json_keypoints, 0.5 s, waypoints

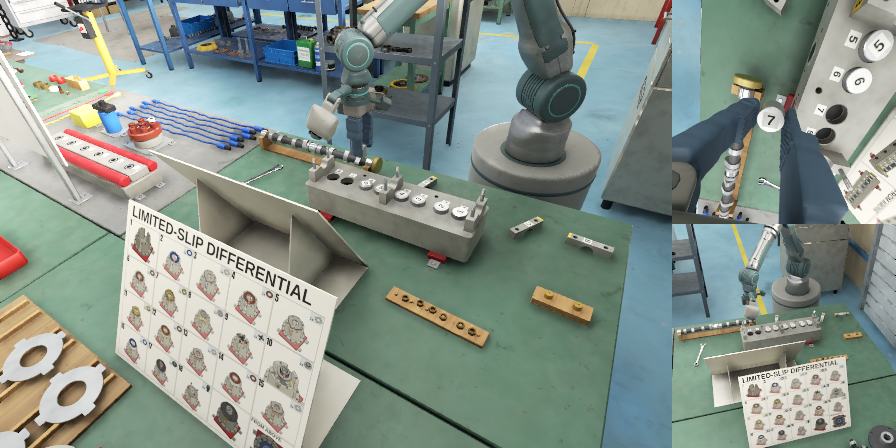R 394 -366 126, -1 0 -100, 100 1 -1, 31. Base. Camera 1151 114 633, -61 -46 -64, -56 83 -7
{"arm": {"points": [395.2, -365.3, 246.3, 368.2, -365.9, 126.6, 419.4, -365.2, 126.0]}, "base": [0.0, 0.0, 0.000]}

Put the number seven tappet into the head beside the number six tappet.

{"arm": {"points": [487.1, -349.7, 241.3, 465.3, -350.2, 121.3, 508.7, -349.6, 121.3]}, "base": [0.0, 0.1, 0.000]}
